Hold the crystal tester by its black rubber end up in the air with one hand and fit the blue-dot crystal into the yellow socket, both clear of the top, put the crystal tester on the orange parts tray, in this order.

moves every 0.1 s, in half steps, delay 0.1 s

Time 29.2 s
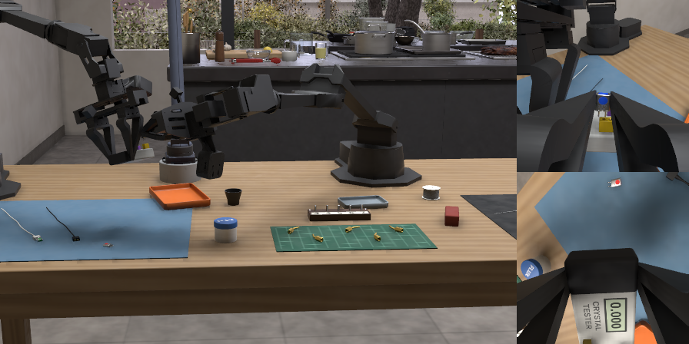C514 R442570564527593477413534536041 L445558574414532540546511588010

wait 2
R511476495 L502470504494500503500
R511474493495500493500 L504472504
R509472491493500493500 L505472505492502501500
R509470491 L505464507492502501500
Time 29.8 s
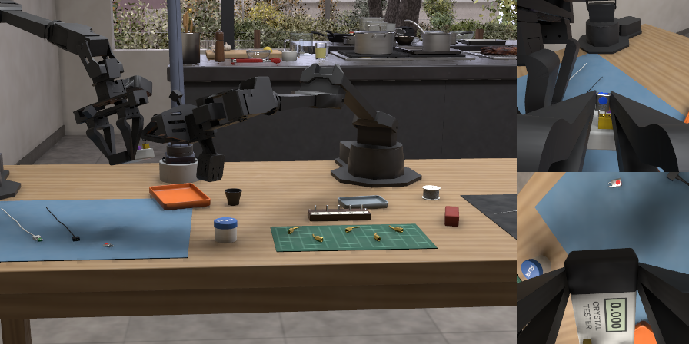C514 R442570564527593476413534536041 L446560574414532540546511588010

R507470491493500491500 L505464505
R507470493 L504462504492502501500
L504462502
hold
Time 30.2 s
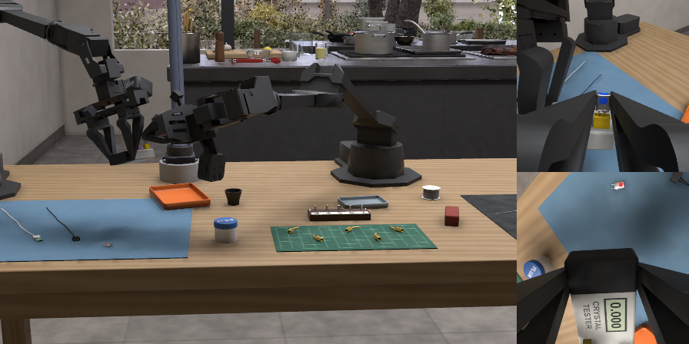C514 R443569563528593475413535535041 L446560574415534541547511588010

hold
R500478500498500496500 L498466504494500503500
R498484504500502500500 L493468505494500501500
R495490509502502502500 L491472507494498499500
R495494511502502502500 L491474507
